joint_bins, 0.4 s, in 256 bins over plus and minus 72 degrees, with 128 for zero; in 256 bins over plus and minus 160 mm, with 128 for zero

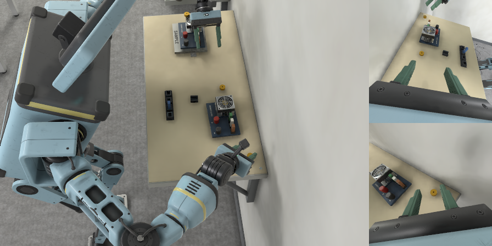R joints 112 56 -93 106 -101 28 7, 608 -172 72, 56 60 -57, 74 -68 0, 44. L joints 111 65 -83 90 -42 68 -73, 533 273 119, 4 -81 -58, -100 -5 0, 68. Torso joints 386. Base. Camera 386 -881 1272, 2 57 -82, 100 -8 -3

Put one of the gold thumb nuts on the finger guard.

131 128 125 128 127 127 131 102 128 128 128 128 128 128 128 158 128 128 128 128
